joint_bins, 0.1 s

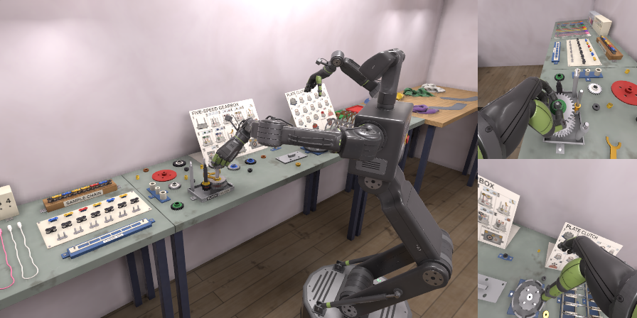R joints 93 78 -57 105 74 -96 55, 457 -432 323, 9 15 -98, 86 -51 0, 96, tips 15 -12 123, 21 106 124, 4 106 125, -13 107 122, -28 104 102. L joints 99 31 -111 84 56 -91 157, 630 263 129, 51 0 -86, 0 -100 0, 10, tips 18 -29 107, 18 -64 108, 6 -45 63, -11 -43 56, -22 -42 51. Torso joints 391. Base. Camera -148 1351 769, 47 -78 -42, -86 -52 -1

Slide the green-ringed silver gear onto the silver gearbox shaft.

128 128 128 128 128 128 128 255 128 128 128 128 128 128 128 128 128 128 128 128 128 128 128 124 128 128 127 125 130 130 0 128 128 128 128 128 128 128 128 128 128 128 128 128 128 128 128 128 128 128
